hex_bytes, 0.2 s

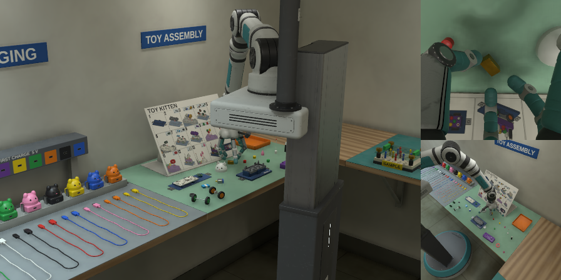R 91 774 2198, 0 100 -1, -99 0 17, 46, tips 0 -31 147, 112 -37 130, 18 25 146, -18 25 147, -113 -37 129. Base. Camera 811, 0 30 95, 100 0 0

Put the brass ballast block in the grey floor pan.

8047F589A7E17EE7FDC5280080D8008008008007F37E680080D7F3800800800800800800800
